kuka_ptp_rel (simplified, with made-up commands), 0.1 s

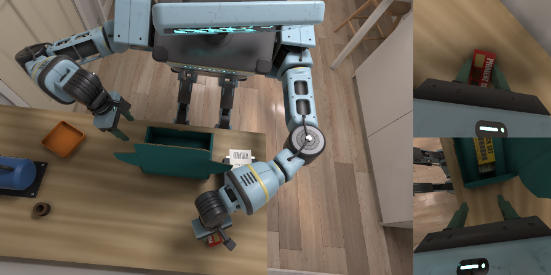R joints 87 68 -33 137 -76 94 -27, 370 -245 135, 7 36 -93, 100 1 8, 66. L joints 124 10 -99 67 -103 81 86, 659 69 15, 25 13 -96, 45 -89 0, 44. Torso joints 304. Base. Camera 701 -12 888, -40 3 -92, -10 99 8

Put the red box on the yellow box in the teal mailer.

R: PTP_REL {A1 0.05, A2 -0.10, A3 -0.05, A4 -0.03, A5 -0.04, A6 0.06, A7 0.05}
L: PTP_REL {A1 1.15, A2 1.39, A3 0.57, A4 1.76, A5 0.60, A6 1.10, A7 0.00}
L: GRIP(39.1)
